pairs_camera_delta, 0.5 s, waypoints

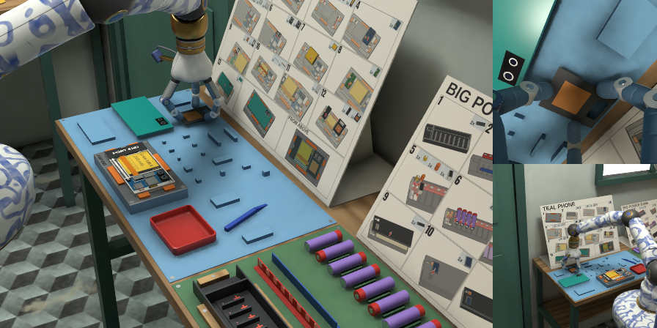R -113 -111 1491, 1 84 54, 87 -27 41, 55, tips 0 -35 139, 32 17 139, -32 17 139. Base. Camera 717, 0 -85 -53

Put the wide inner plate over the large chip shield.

position x=-16 y=+6 z=-79 rotation rx=+0.1 ry=+0.1 rz=-0.1 grip=-15 thumb thumb_x=+0 thumb_y=+4 thumb_z=-1 index index_x=-6 index_y=-3 index_z=-2 middle middle_x=+6 middle_y=-2 middle_z=-2 | base forward=+0 left=+0 turn_left=+0.0
